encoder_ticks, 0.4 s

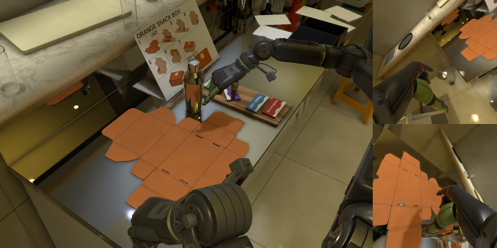R joints 75 54 -70 91 94 -54 -34, 572 -212 166, 24 3 -97, 47 87 14, 72, tips 15 -12 123, 15 105 124, 6 43 75, -10 40 66, -21 39 60. L joints 10 87 40 122 95 -102 31, 328 391 357, 0 0 -100, -100 0 0, 72, tips 15 12 123, 15 -105 124, 6 -44 74, -10 -40 66, -21 -39 60. Torso joints 392. Base. Camera 115 620 911, 43 -60 -67, -82 -58 -1
2903,2661,1256,3079,3120,1439,1664,72,15,-12,123,15,105,124,6,43,75,-10,40,66,-21,39,60,2161,3039,2498,3438,3125,889,2401,72,15,12,123,15,-105,124,6,-44,74,-10,-40,66,-21,-39,60,392,0,0,2048

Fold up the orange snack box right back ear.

2883,2680,1261,3078,3117,1458,1614,72,15,-12,123,15,106,124,6,44,75,-10,40,66,-21,39,60,2161,3040,2498,3437,3124,890,2401,71,15,12,123,15,-106,124,6,-44,75,-10,-40,66,-21,-39,60,392,0,0,2048
